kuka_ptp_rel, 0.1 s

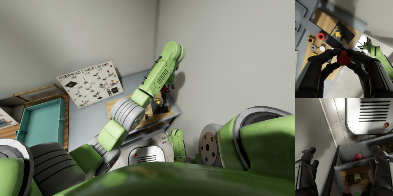R joints 21 -22 1 78 162 67 51, 216 -250 647, 0 0 -100, 0 100 0, 126, tips 18 -74 147, 18 74 147, -18 74 147, -18 -74 147. L joints -44 23 78 11 123 144 -155, 458 -167 1159, 0 -1 -100, -78 -62 0, 11, tips 18 13 145, 18 -14 145, -18 -15 145, -18 15 145. Torso joints 835. Base. Head -7 59. Camera 99 -10 1666, 51 -7 -85, -13 -99 0

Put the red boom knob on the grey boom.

L: PTP_REL {A1 -0.03, A2 0.15, A3 -0.34, A4 0.24, A5 -0.23, A6 0.20, A7 1.17}
L: GRIP(0.0)
L: SET_thumb({thumb_x 0.0, thumb_y 3.0, thumb_z 1.0})
L: SET_index({index_x -1.0, index_y -6.0, index_z 2.0})
L: SET_middle({middle_x -1.0, middle_y -6.0, middle_z 2.0})
L: SET_ring({ring_x -1.0, ring_y 7.0, ring_z 3.0})
